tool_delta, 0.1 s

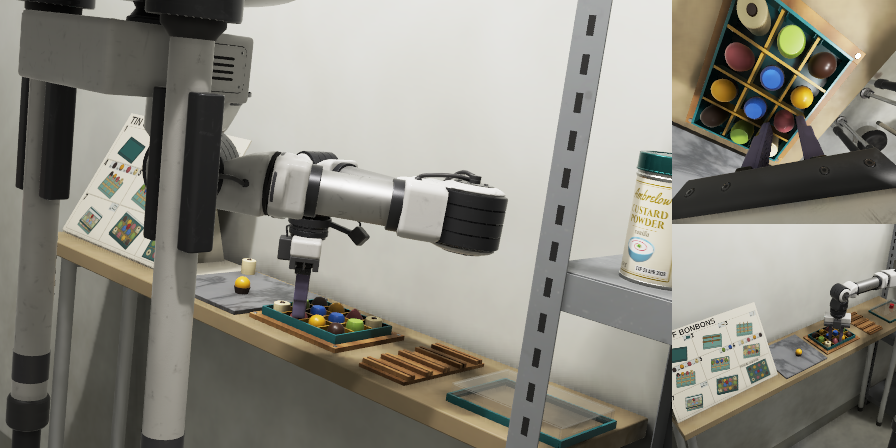R -11 404 1502, 0 100 0, -1 0 -100, 34. Camera 440, 2 17 99, 99 -12 0

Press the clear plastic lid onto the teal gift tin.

R506504478500500502500
